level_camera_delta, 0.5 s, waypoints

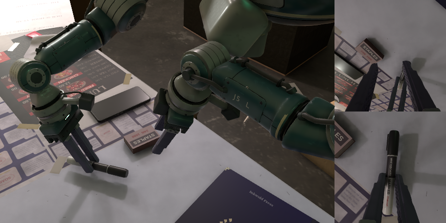R -173 567 486, 35 93 -11, -30 1 -95, 16. L -22 482 478, -33 91 27, -8 26 -96, 42. Camera 594, -1 66 75, 100 1 0

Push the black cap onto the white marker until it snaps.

R498510499500501501522 L501500501500500499500
